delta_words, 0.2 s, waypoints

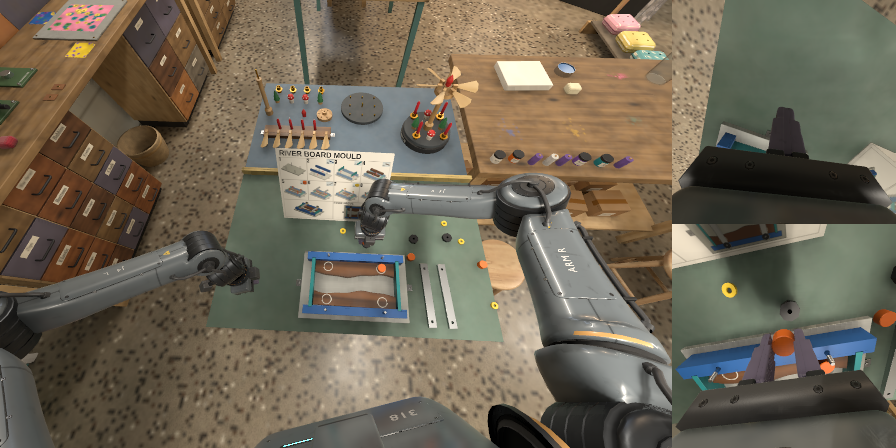R 110 784 268, 0 100 0, 100 0 -5, 29. L -272 754 115, 0 100 0, -21 0 98, 0. Base. Head -12 67. Camera 1706, 0 92 39, 100 0 0

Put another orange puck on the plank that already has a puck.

R left 45 up 5 near 27 tipaway 0 close 29 L right 0 open 1 B500500500
